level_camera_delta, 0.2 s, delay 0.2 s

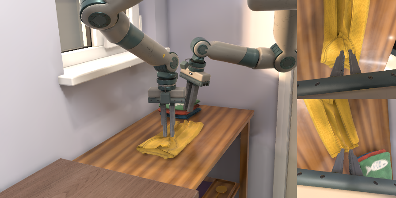R 144 423 1341, -19 98 9, -58 -19 79, 15. L 50 449 1134, 0 100 0, 97 0 -23, 14. Base. Camera 1285, -1 27 96, 100 5 0

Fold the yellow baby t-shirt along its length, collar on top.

R512500497497528511504 L500483521500480500500 B500500500
